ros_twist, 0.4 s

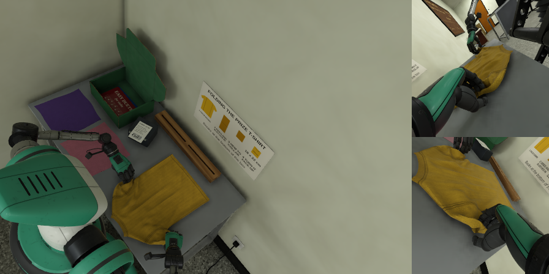R 330 -200 19, 5 4 -100, 67 74 6, 32, tips 15 23 124, 21 70 125, 4 71 125, -13 71 122, -28 73 109. L 344 183 23, 1 -34 -94, -4 94 -34, 22, tips 15 -28 124, 21 -65 126, 4 -66 126, -12 -66 122, -27 -68 109. Base. Camera -28 -422 1534, 48 31 -82, 74 -64 19

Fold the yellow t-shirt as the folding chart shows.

right_twist: {linear: {x: 0.003, y: -0.003, z: -0.002}, angular: {x: 0.00, y: 0.00, z: 0.00}}
right_gripper: {position: 0.031}
right_thumb: {thumb_x: 0.000, thumb_y: 0.004, thumb_z: 0.000}
right_index: {index_x: 0.000, index_y: -0.003, index_z: 0.000}
right_middle: {middle_x: 0.000, middle_y: -0.003, middle_z: 0.000}
right_ring: {ring_x: 0.000, ring_y: -0.010, ring_z: 0.000}
right_little: {little_x: 0.000, little_y: -0.006, little_z: 0.000}
left_twist: {linear: {x: 0.000, y: -0.001, z: -0.002}, angular: {x: 0.08, y: 0.00, z: 0.00}}
left_gripper: {position: 0.022}
left_thumb: {thumb_x: 0.000, thumb_y: 0.000, thumb_z: 0.000}
left_index: {index_x: 0.000, index_y: 0.000, index_z: 0.000}
left_middle: {middle_x: 0.000, middle_y: 0.000, middle_z: 0.000}
left_ring: {ring_x: 0.000, ring_y: 0.000, ring_z: 0.000}
left_little: {little_x: 0.000, little_y: 0.000, little_z: 0.000}
cmd_vel: {linear: {x: 0.000, y: 0.000}, angular: {z: 0.000}}
